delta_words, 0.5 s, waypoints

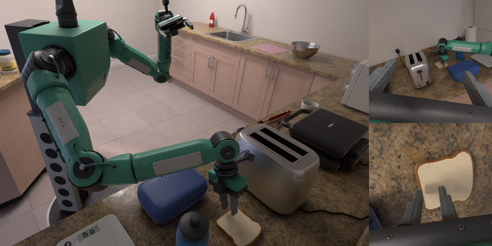R 168 601 477, 18 96 -22, 62 -28 -73, 27. L -14 218 1071, 36 11 -93, -88 37 -30, 110. Camera 648, 3 53 84, 100 -5 0

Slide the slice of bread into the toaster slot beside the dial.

R left 5 down 33 near 1 tipaway 0 L right 0 tipaway 0
